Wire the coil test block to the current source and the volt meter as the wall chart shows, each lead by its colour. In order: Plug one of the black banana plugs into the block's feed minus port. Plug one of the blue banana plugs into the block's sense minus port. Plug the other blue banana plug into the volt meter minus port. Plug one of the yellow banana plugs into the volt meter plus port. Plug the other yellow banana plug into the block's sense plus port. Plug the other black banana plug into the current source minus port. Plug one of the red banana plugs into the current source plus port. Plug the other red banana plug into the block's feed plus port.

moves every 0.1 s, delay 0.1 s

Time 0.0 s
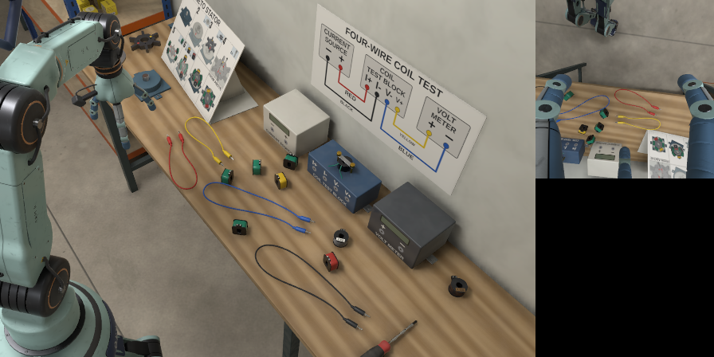C550 R410714472500600496476503597142t500418647i571541647m429541647e397632391

hold
B504500505
B513501517
B524503534
B535504549
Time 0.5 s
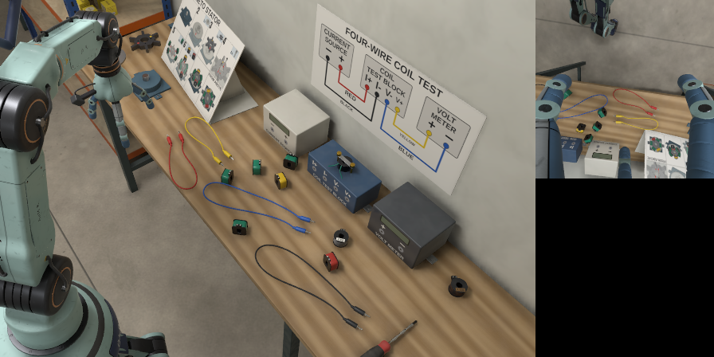C550 R409714474500600496472503596142t500418647i571541647m429541647e399632392

B543505560
B548506566
B548506567
B545506564
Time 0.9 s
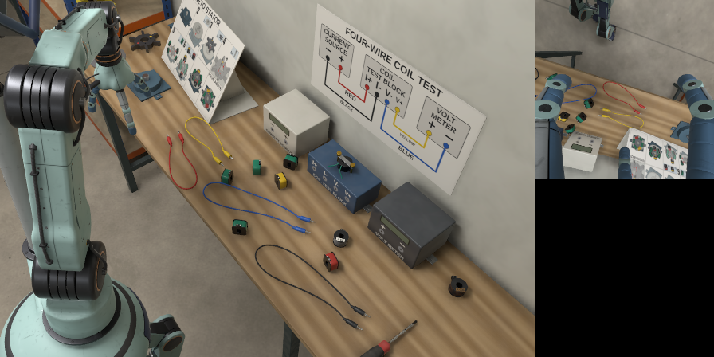C550 R408714483500600496457504590142t500418647i571541647m429541647e411632400

B538505555
B529503542
B518502526
B507501510
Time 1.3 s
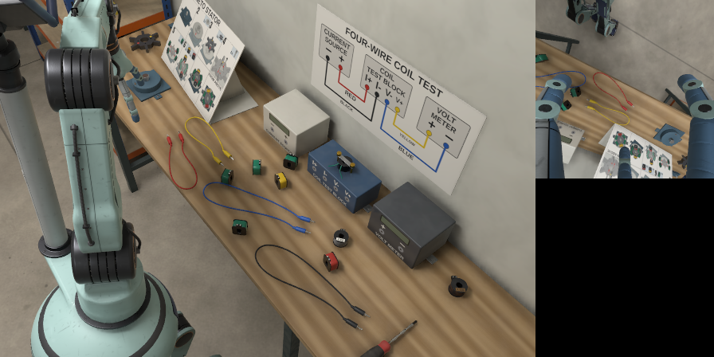C550 R405714493501600496442504581142t500418647i571541647m429541647e421632411

hold
hold
hold
hold
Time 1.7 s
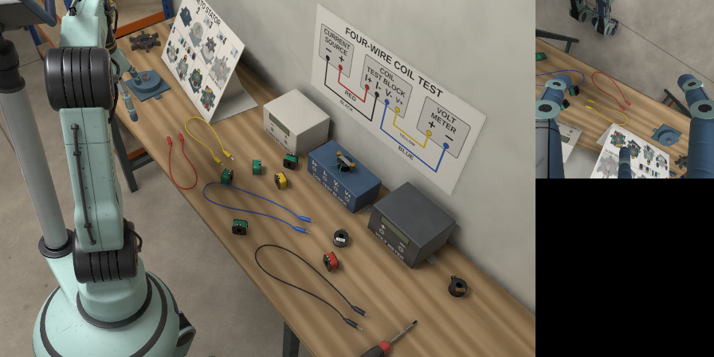C550 R403714493501600496441504581142t500418647i571541647m429541647e422632412

hold
hold
hold
hold
